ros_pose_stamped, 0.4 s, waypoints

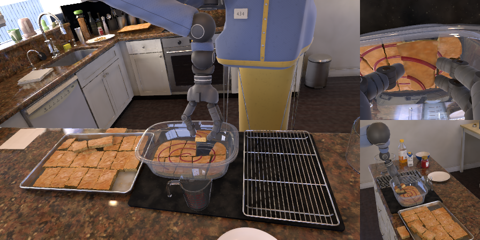R 644 -42 99, 33 4 -94, -9 100 1, 47, tips 0 -35 176, 15 33 178, -15 34 178. Base. Camera 1229 298 615, -67 -49 -55, -50 85 -15
pose: {position: {x: 0.6440, y: -0.0418, z: 0.0993}, orientation: {x: -0.046, y: 0.984, z: 0.011, w: 0.171}}
gripper: {position: 0.0466}
thumb: {thumb_x: 0.0000, thumb_y: -0.0351, thumb_z: 0.1764}
index: {index_x: 0.0152, index_y: 0.0335, index_z: 0.1780}
middle: {middle_x: -0.0152, middle_y: 0.0345, middle_z: 0.1778}
base: {forward: 0.0000, left: 0.0000, turn_left: 0.000}

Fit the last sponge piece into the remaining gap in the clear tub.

pose: {position: {x: 0.6439, y: -0.0411, z: 0.0926}, orientation: {x: -0.051, y: 0.983, z: 0.012, w: 0.175}}
gripper: {position: 0.0430}
thumb: {thumb_x: 0.0000, thumb_y: -0.0331, thumb_z: 0.1760}
index: {index_x: 0.0152, index_y: 0.0324, index_z: 0.1779}
middle: {middle_x: -0.0152, middle_y: 0.0329, middle_z: 0.1782}
